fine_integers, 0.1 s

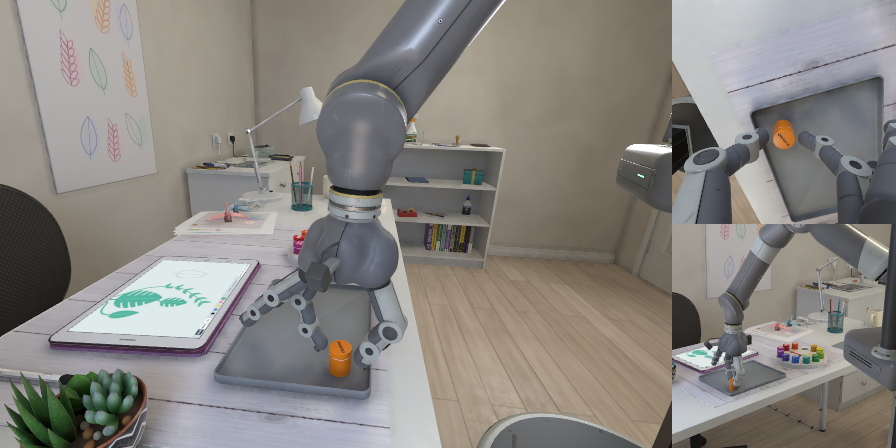R 487 407 49, 5 0 -100, 100 8 5, 38, tips 0 -32 176, 30 124 157, 0 30 178, -30 121 160. Base. Camera 323 730 323, 46 -84 -30, -87 -49 3
48690,40728,4912,21028,22859,580,3842,0,-3220,17556,3034,12427,15707,0,2952,17785,-3034,12143,16002,0,0,0

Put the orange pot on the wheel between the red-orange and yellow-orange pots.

48696,40749,4592,21036,22855,605,3178,0,-2820,17456,3034,12327,15807,0,2352,17585,-3034,12343,15802,1,0,0
